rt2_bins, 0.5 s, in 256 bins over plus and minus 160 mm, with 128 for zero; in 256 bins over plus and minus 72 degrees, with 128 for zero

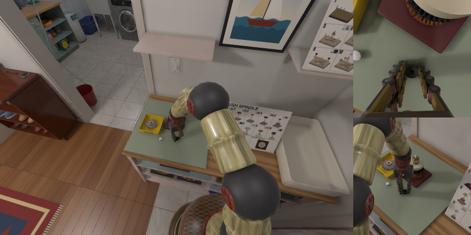R 563 214 865, 0 -1 -100, 40 -92 0, 26. Camera 54 198 1769, 60 2 -80, 4 -100 0

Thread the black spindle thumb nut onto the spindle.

0 136 129 199 128 128 128 224
